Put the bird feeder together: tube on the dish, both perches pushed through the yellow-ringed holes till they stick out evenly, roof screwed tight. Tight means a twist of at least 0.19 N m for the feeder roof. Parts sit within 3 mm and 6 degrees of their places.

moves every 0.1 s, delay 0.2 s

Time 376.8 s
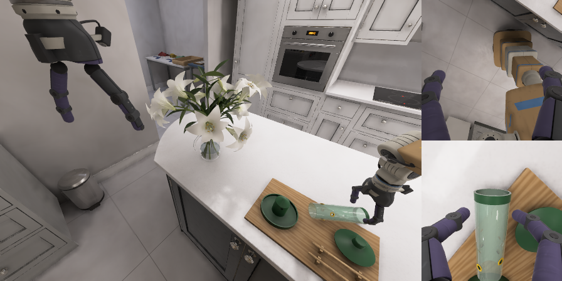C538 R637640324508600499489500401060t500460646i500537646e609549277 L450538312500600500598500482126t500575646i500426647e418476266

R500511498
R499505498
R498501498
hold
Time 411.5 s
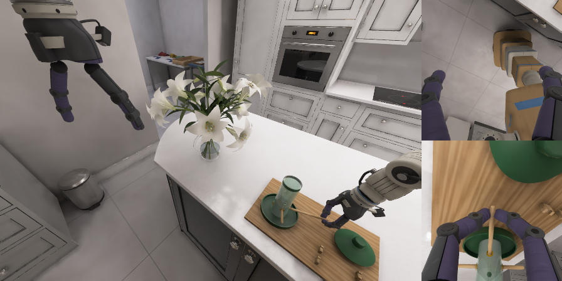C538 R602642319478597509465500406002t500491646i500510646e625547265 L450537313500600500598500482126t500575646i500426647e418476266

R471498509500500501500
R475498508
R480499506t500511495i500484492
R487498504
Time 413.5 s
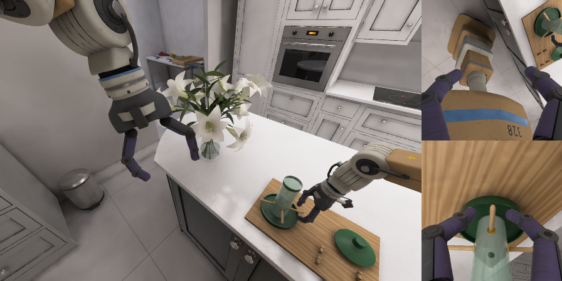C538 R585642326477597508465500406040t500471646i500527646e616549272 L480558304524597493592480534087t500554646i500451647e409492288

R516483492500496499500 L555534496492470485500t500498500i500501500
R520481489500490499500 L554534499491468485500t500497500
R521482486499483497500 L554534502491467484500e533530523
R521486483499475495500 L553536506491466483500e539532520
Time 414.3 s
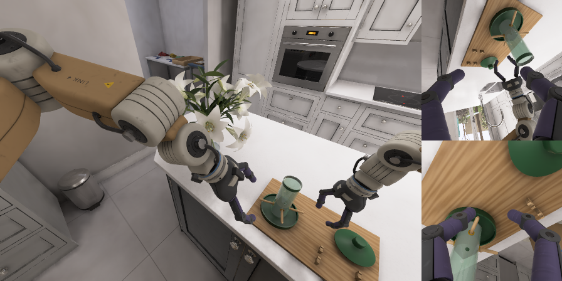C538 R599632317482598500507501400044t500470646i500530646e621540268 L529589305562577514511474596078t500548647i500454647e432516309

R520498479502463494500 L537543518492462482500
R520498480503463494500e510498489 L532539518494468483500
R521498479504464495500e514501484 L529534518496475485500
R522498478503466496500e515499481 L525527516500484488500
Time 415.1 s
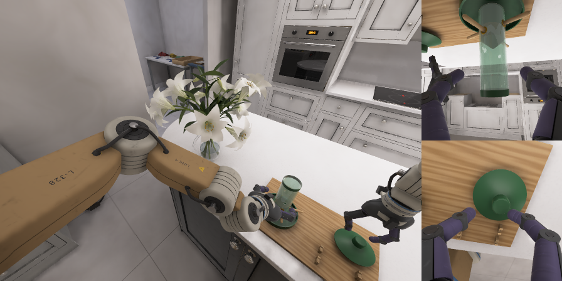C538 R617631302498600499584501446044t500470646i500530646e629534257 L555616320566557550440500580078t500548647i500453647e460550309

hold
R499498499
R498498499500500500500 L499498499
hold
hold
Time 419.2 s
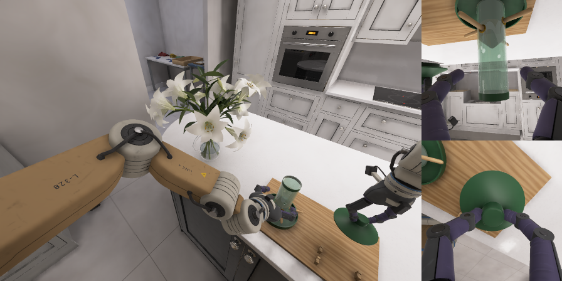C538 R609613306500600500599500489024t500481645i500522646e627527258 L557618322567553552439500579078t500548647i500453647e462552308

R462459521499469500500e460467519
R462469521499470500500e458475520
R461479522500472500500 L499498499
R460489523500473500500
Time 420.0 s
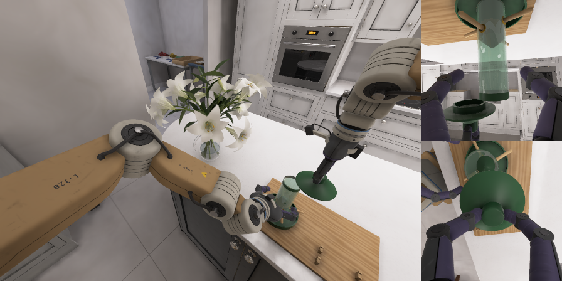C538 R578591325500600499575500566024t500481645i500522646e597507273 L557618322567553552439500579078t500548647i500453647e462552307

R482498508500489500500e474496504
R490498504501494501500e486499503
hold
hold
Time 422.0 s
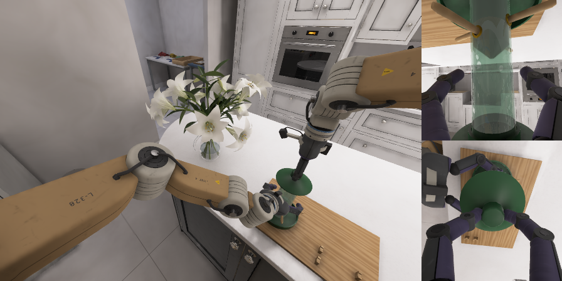C538 R568596331500600500559500581024t500481645i500522646e582505277 L568626330567553551439500579078t500548647i500453647e469562302

hold
Lt500495500i500505500
Lt500489500i500511500
Lt500489500i500511500
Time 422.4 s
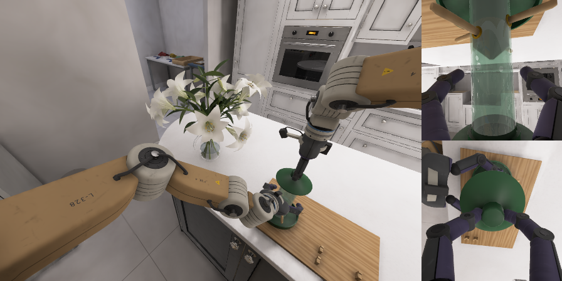C538 R568596331500600500559500581024t500481645i500522646e582505277 L568626330568553551439500579078t500548647i500453647e469563302

Lt500489500i500512500
Lt500497499i500505499
L499498499t500488497i500518496
Rt500526488i500461478 Lt500477493i500533489
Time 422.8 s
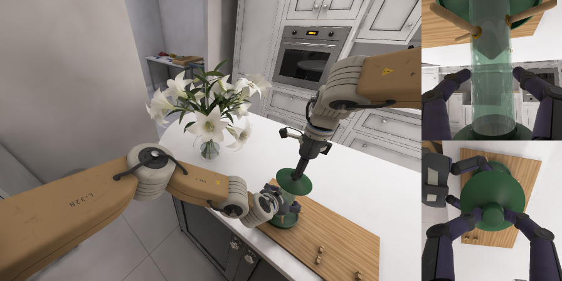C538 R568596331500600500559500581024t500481645i500522646e582505277 L568626330567553551439500579056t500537647i500464647e469563302

Lt500471491i500541484
R499500498500502500500
R499500498500509500500 Lt500471491i500541484
R499500498500519500500 Li500540485
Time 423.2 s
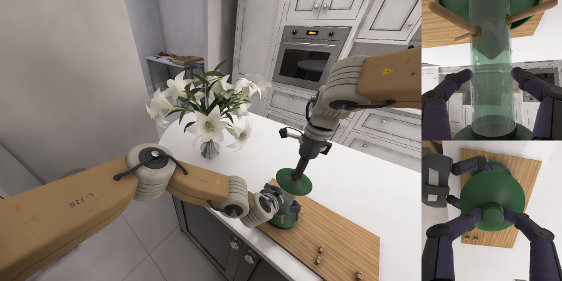C538 R568596331500600500559500581024t500481645i500521646e582505277 L568626330567553551439500579052t500535646i500466646e469563302

R499500498500534499500 Lt500472492
R499500499500548499500 Lt500473492i500539486
R499501499500556500500e506517508 Li500538486
R499501498500557500500 Li500538487
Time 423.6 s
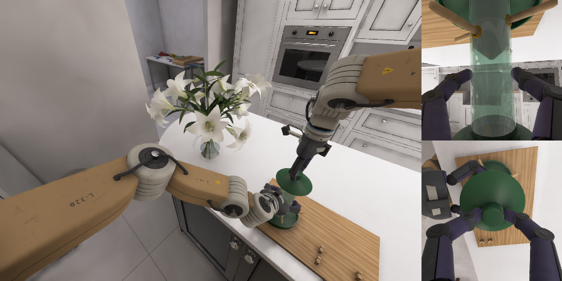C538 R568596331500600500583500556024t500481645i500521646e583506277 L568626330568553551439500579052t500535646i500466646e469563302

R499500498500558500500 Lt500474493i500537487
R499500498500556499500
R499500498500556499500
R499500498500557500500
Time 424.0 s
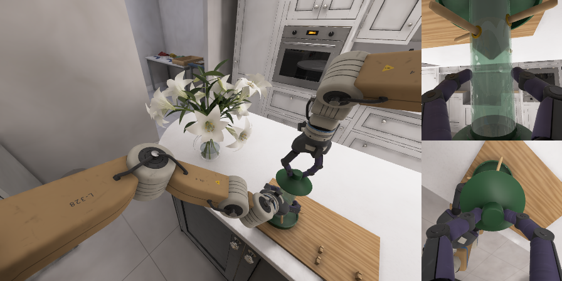C538 R568596331500600500598500480024t500481645i500521646e586511279 L568626330568553551439500579052t500535646i500466646e469562302

R499500498500557500500e499506503
R499500497499557500500e496501502
R498500497500556500500e495501503
R498500498500556500500e497503502
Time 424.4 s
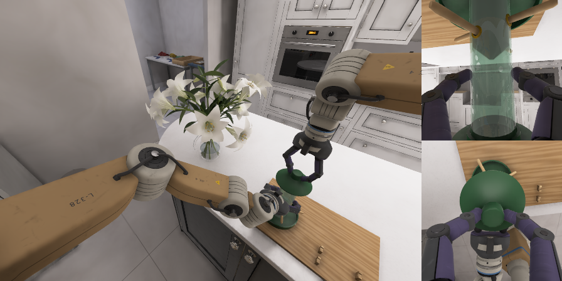C538 R568596331500600500553500415024t500481645i500521646e588515280 L568626330567553551439500579052t500535646i500466646e468563302

R499500498500556500500e497503502
R499500498500557500500e496503503
R498500498500556500500e496503503
R498500498500556500500e496502502
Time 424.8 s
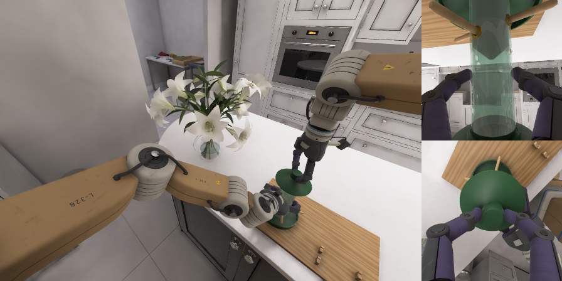C538 R568596331500600500477500403024t500481645i500521646e588514280 L568626330568553551439500579052t500535646i500466646e469563302

R498500498500556500500e496502502
R498500498500557500500e497503502
R498501498500557500500e497503502
R498501498500556500500e497503502
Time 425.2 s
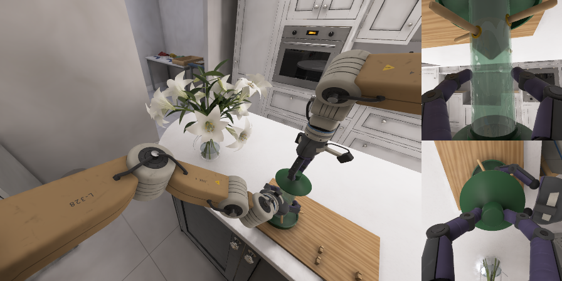C538 R568596331500600500414500448024t500481645i500521646e588514280 L568626330568553551439500579052t500535646i500466646e469563302

R498500498500557501500e498503502
R498500498500556501500e498503502
R499501498500557500500e497503502
R498501498500556500500e496503503
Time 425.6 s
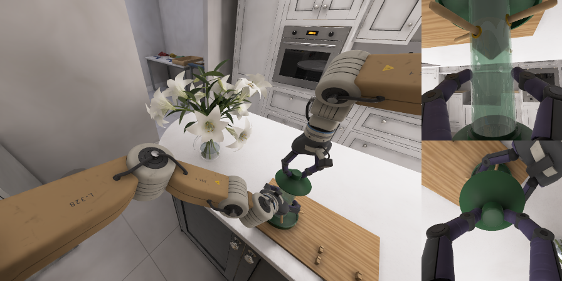C538 R568597331500600501403500525024t500481645i500521646e588514280 L568626330568553551439500579052t500535646i500466646e469563302

R498500499500557500500e497503502
R498500499500556501500e497503502
R499501499500557500500e498504502
R499500498500556500500e498504502
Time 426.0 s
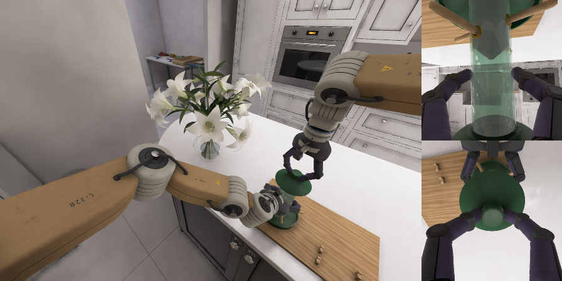C538 R568597331500600500450500587024t500481645i500521646e588515281 L568626330568553551439500579052t500535646i500466646e469563302

R498500498500557500500
R499500499501556500500e499507503
R499500499501547500500
R499500498500534500500
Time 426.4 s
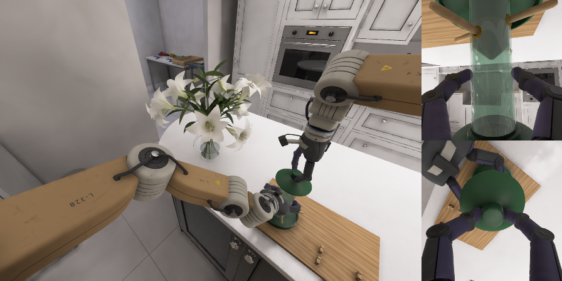C538 R568597331500600500527500596024t500481645i500521646e588515281 L568626330568553551439500579052t500535646i500466646e469563302

R499500498500519500500
hold
hold
hold
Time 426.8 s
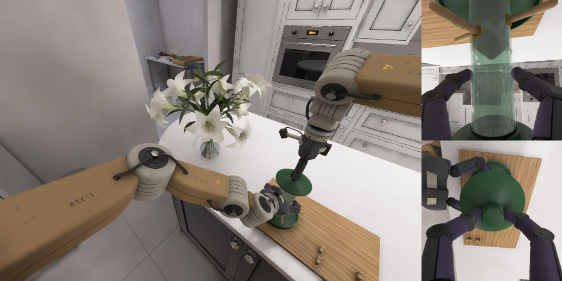C538 R568597331500600500563500578024t500481645i500521646e588517281 L568626330568553551439500579052t500535646i500466646e469562302

Rt500514495i500478492
Rt500501500i500499500
Rt500498500i500502500
Rt500496500i500504500
Rt500493500i500506500
R499500498t500492500i500507500
Ri500504500
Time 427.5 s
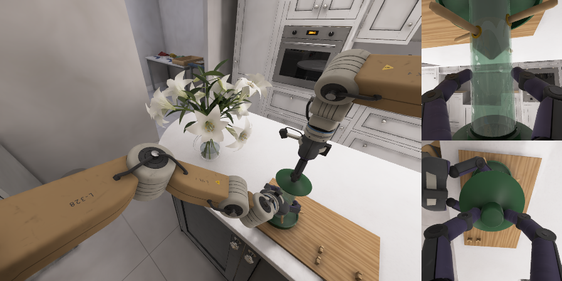C538 R568597331500600500563500578031t500476646i500524646e588517281 L568626330568553551439500579052t500535646i500466646e469562302

Rt500498500
R498498498500494500500
R498498498500484500500
R498499498500470500500e495494499 Lt500475493i500536488
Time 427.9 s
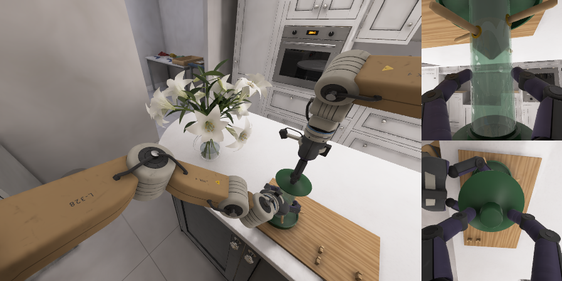C538 R568597331500600500562500578043t500470646i500529646e589517281 L568626330567553551439500579052t500535646i500466646e468562302

R499499498500456500500
R499498498500447500500
R499498498500444500500
R498498498500445500500
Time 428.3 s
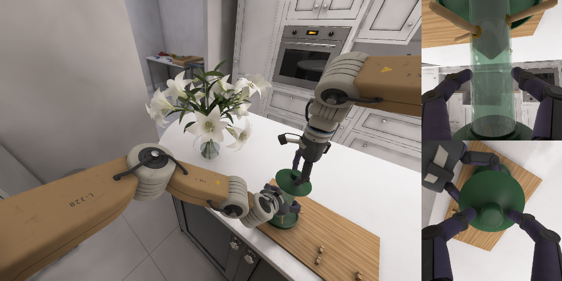C538 R568597331500600500519500598042t500470646i500529646e588515281 L568626330567553551439500579052t500535646i500466646e469563302

R499499498501444500500
R499498498501445500500e497498500
R499498498500444500500
R498498499500445500500e496503503
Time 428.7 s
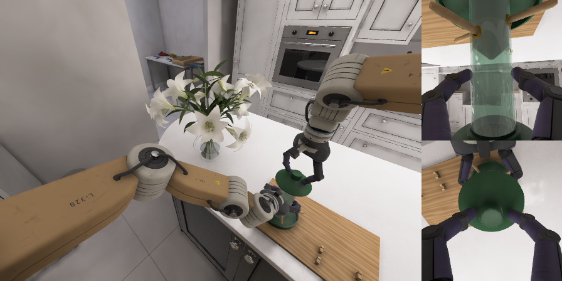C538 R568597331500600500443500582042t500470646i500529646e587512279 L568626330568553551439500579052t500535646i500466646e469563302

R498499499500444500500
R499499498500445500500e498504503
R499498498500444500500e497504502
R499498498500445500500
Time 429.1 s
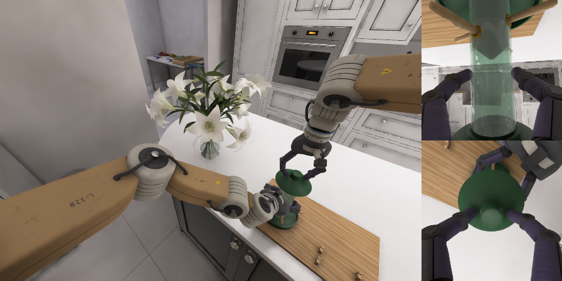C538 R568597331499600500402499517042t500470646i500529646e586511279 L568626330567553551439500579052t500535646i500466646e469563302

R498499498500445500500e496502502
R499498498501444499500e498504503
R499499498501445500500
R499499498500444500500e496502502
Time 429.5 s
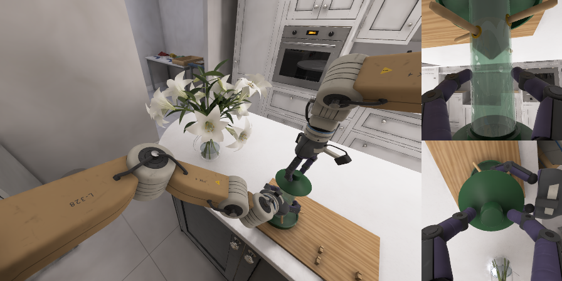C538 R568597331499600499418499443042t500470646i500529646e586511279 L568626330567553551439500579052t500535646i500466646e469563302

R498498498500444500500e496503503
R498499499500444500500e497505503
R498499499501445500500e497503502
R499498498501445500500e497502502
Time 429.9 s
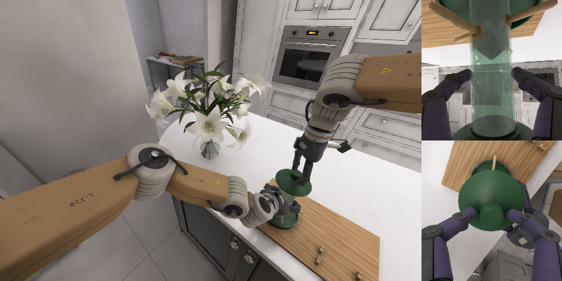C538 R568597331500600500484499401042t500470646i500529646e586511279 L568626330567553551439500579052t500535646i500466646e469563302

R499498498500444500500e497501501
R499498498500444500500e496502503
R498499498500444500500e497503502
R498499498501445500500e497502502
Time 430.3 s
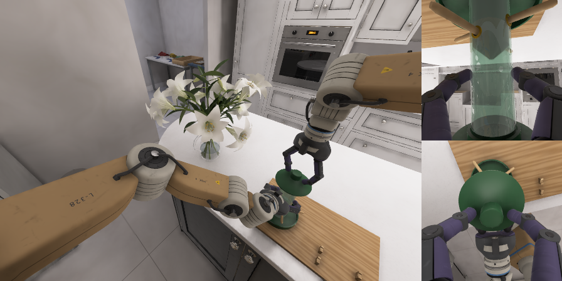C538 R568597331500600499559500419042t500470646i500529646e586511279 L568626330567553551439500579052t500535646i500466646e468563302

R498498498501445500500e497502502
R499498499500445500500e497503502
R499498499500445500500
R499499498500444500500
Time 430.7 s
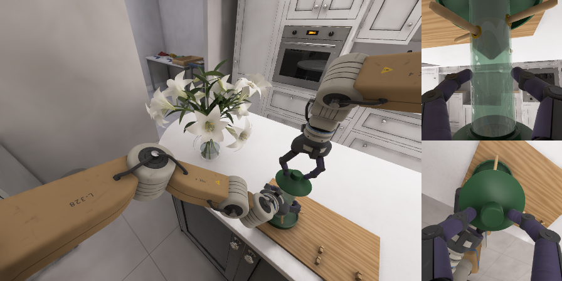C538 R568597331500600500597500475042t500470646i500529646e586511279 L568626330567553551439500579052t500535646i500466646e469562302

R499498498501444500500
R499499498500450500500
R499498499500460500500
R498499498500475500500
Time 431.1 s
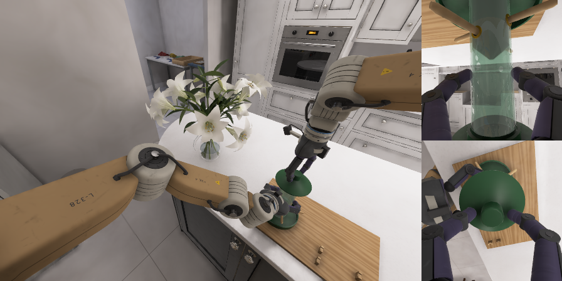C538 R568597331500600500580500559042t500470646i500529646e585509278 L568626330567553551439500579052t500535646i500466646e469563302

R498498498500488500500
hold
hold
hold
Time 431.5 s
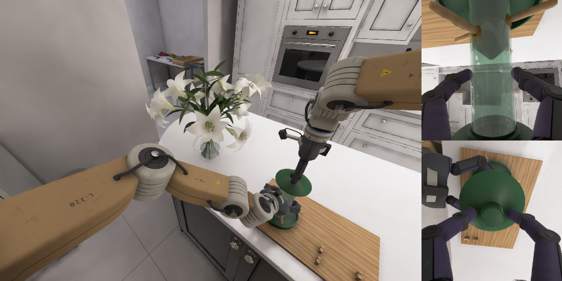C538 R568597331500600500558500581042t500470646i500529646e583507277 L568626330567553551439500579052t500535646i500466646e469563302

Rt500512500i500489500
hold
Rt500510500i500489500
Rt500505497i500491497
Rt500515493i500476490
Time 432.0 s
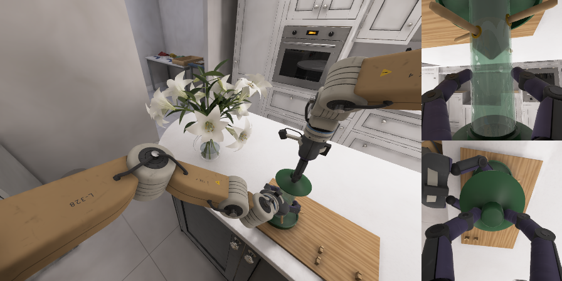C538 R568597331500600500559500581028t500479647i500523647e583507277 L568626330567553551439500579052t500535646i500466646e469563302

Rt500525487i500464480
R499499499501505500500t500526488i500464481
R499498499501513500500t500527487i500463480
R499498498500527500500
R499498498500543500500
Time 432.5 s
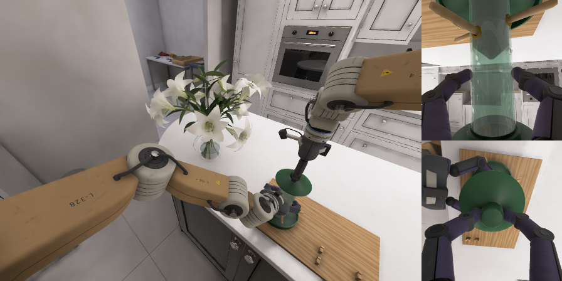C538 R568597331500600500561500580025t500480645i500521646e584507277 L568626330567553552439500579052t500535646i500466646e469563302

R499499499500553500500
R499499499500556500500
R498498498500556499500
R498498498500556499500
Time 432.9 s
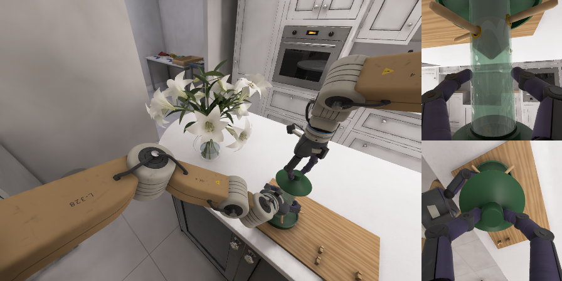C538 R568597331500600500593500536024t500480645i500521646e586510278 L568626330568553551439500579052t500535646i500466646e469562302

R498498498500556500500
R499499498500556500500
R499499498500558500500e497506504
R499499498500557500500e495501502
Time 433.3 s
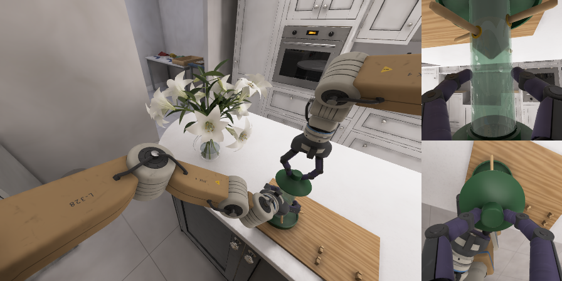C538 R568597331500600500586500450024t500480645i500521646e587514280 L568626330568553551439500579052t500535646i500466646e469562302

R498498498500556500500e496500501
R498498498500556500500e496502502
R498498498500557500500e497502502
R499499498500557500500e496501502
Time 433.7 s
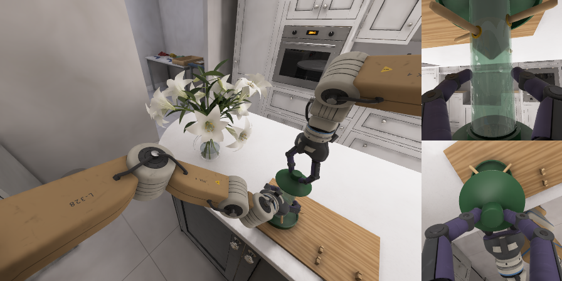C538 R568597331500600500533500406024t500480645i500521646e588515280 L568626330568553551439500579052t500535646i500466646e468562302

R499499498500558500500
R498499498500557500500e497503502
R499499498500557500500e496501502
R498498498500556500500e495500502
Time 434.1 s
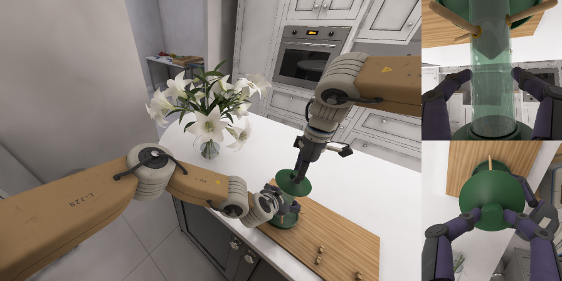C538 R568597331500600500445500416024t500480645i500521646e588515281 L568626330568553551439500579052t500535646i500466646e469562302

R498498498500557500500e496502502
R498499498500558500500e496502502
R499499498500557500500e497502502
R499499498500557500500e497503502
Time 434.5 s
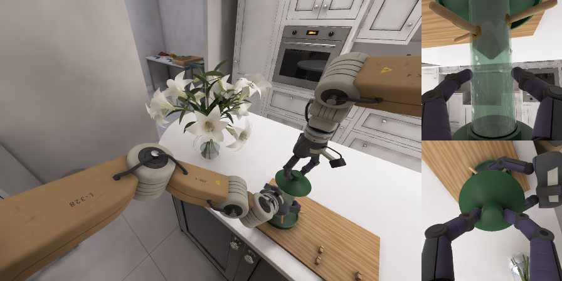C538 R568597331500600500404500472024t500480645i500521646e588515281 L568626330568553551439500579052t500535646i500466646e468562302

R499499498500558500500e497503502
R499499498500557500500e497501501
R498499498500557500500e497501501
R498499498500556500500e498504502
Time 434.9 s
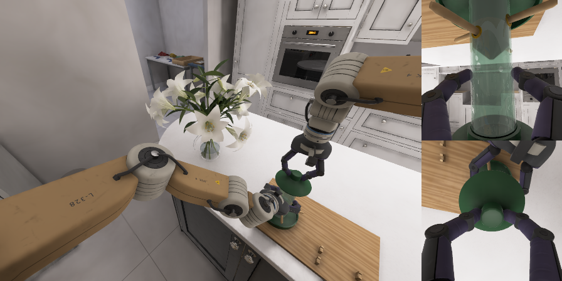C538 R568598331500600500414500551024t500480645i500521646e588515281 L568626330568553551439500579052t500535646i500466646e468562302

R498498499500552500500e498503501
R499499499500547500500
R499499498500540500500e498504502
R499499498500531500500
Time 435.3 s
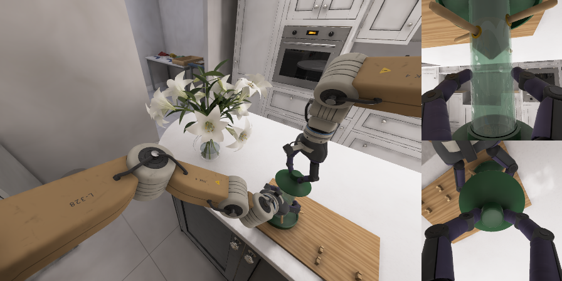C538 R568598331500600500483500599024t500480645i500521646e588515281 L568626330568553551439500579052t500535646i500466646e468562302

R499498498500524500500
R499498498501520500500e497500502
R499499498501519500500
R498498498500518500500
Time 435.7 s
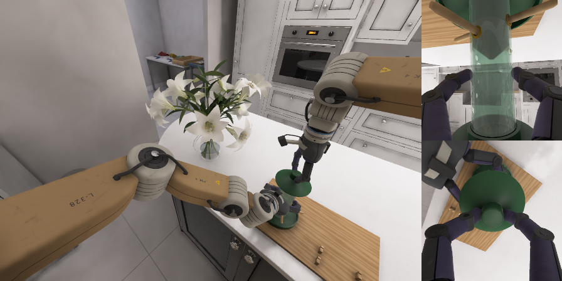C538 R568598331500600500522500598024t500480645i500521646e588516281 L568626330568553551439500579052t500535646i500466646e468563302

R498499498500518500500
R499499499500518500500
R499499498500517500500
R499498498500514500500
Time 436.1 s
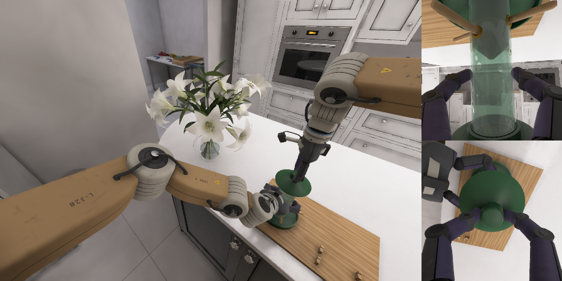C538 R568598331500600500549500587024t500480645i500521645e588517281 L568626330568553551440500580052t500535646i500466646e468562302

R498498498500509499500
hold
R499499498500502500500 Lt500473492i500536488
hold
